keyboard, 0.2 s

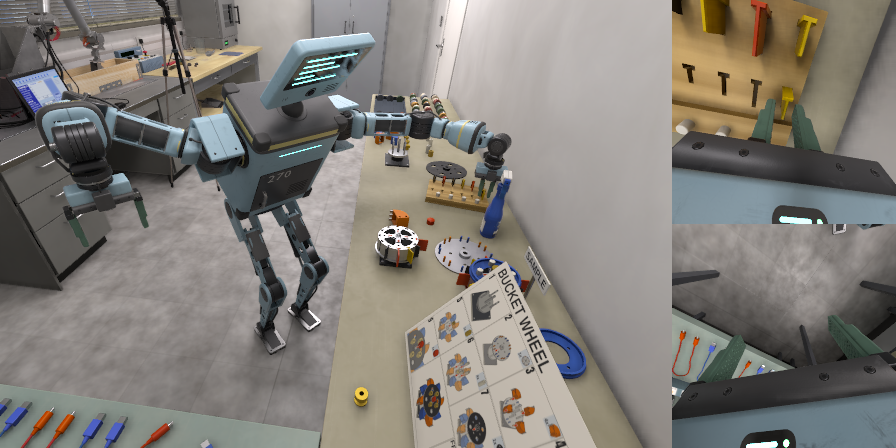R -482 468 629, 0 100 0, 77 0 64, 110. L 623 665 1213, 0 100 0, 95 0 -31, 23. Base. Camera 708, 2 57 82, 100 -3 0

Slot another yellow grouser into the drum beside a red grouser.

L> x20
